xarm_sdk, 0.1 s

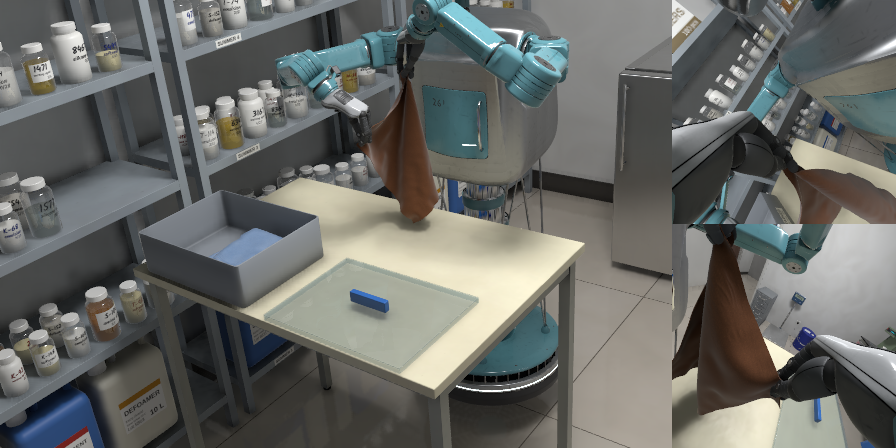R 465 -47 285, -19 10 -98, 11 99 9, 0, tips 16 42 125, 23 51 126, 4 44 124. L 321 -8 410, 6 -17 -98, 47 87 -12, 0, tips 8 -53 121, 20 -38 121, 6 -58 131. Base. Camera 1858 1116 953, -66 -61 -44, -63 76 -12
right.set_servo_cartesian([465.3, -47.2, 284.8, 175.0, -11.5, 174.8])
right.set_gripper_position(0)
right.move_thumb(16.1, 42.3, 125.4)
right.move_index(22.8, 51.5, 126.1)
right.move_middle(3.6, 44.3, 124.3)
left.set_servo_cartesian([321.1, -7.8, 410.2, -172.9, 7.8, 152.6])
left.set_gripper_position(0)
left.move_thumb(7.7, -53.3, 120.6)
left.move_index(19.7, -38.1, 120.6)
left.move_middle(5.9, -58.1, 130.5)
base.move(0.0, 0.0, 0.0)

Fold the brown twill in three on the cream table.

right.set_servo_cartesian([478.7, -40.0, 297.6, 175.4, -6.2, 175.2])
right.set_gripper_position(3)
right.move_thumb(19.0, 75.8, 109.5)
right.move_index(18.2, 28.2, 114.5)
right.move_middle(5.1, 36.7, 119.9)
left.set_servo_cartesian([319.8, -5.2, 405.2, -174.0, 8.9, 157.4])
left.move_thumb(17.8, -72.9, 110.8)
left.move_index(18.8, -29.3, 115.3)
left.move_middle(4.8, -37.0, 119.4)
base.move(0.2, 0.0, 0.0)
